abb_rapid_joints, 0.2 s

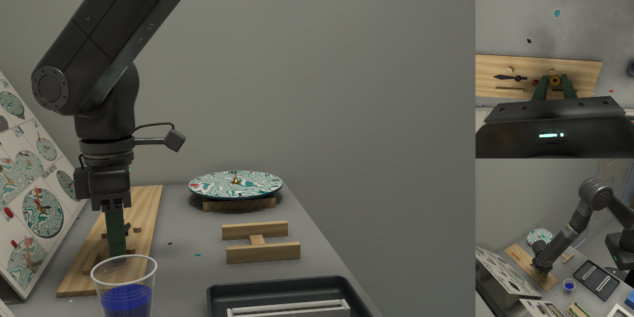R joints -15 59 75 0 45 -30, 626 82 21, 0 0 -100, -71 71 0, 28. Torso joints 492. Camera 183 490 275, 51 -83 -23, -86 -51 -3
MoveAbsJ [-14.9,59.5,75.1,-0.2,45.4,-30.0], vmax, fine, tool0;
g_MoveTo 27.8;
Set_torso [491.8];

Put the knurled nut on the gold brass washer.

MoveAbsJ [-14.9,59.5,75.0,-0.2,45.5,-29.6], vmax, fine, tool0;
g_MoveTo 12.8;
